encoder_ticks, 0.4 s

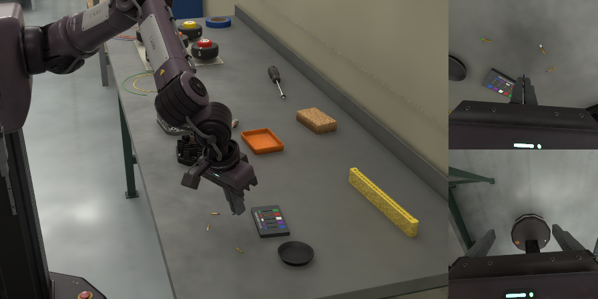R joints 149 -13 -142 78 -26 68 -165, 509 57 198, 0 0 -100, 0 -100 0, 110. L joints -49 142 12 73 -67 33 46, 501 536 41, -14 26 -96, -88 -47 0, 2. Torso joints 632. Camera 1447 267 673, -86 22 -45, 25 97 -1
3748,1901,435,2936,1751,2821,167,110,1496,3663,2183,2879,1291,2421,2574,2,632

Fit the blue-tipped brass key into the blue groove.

3748,1901,434,2936,1751,2822,167,110,1468,3649,2154,2789,1385,2409,2271,0,631
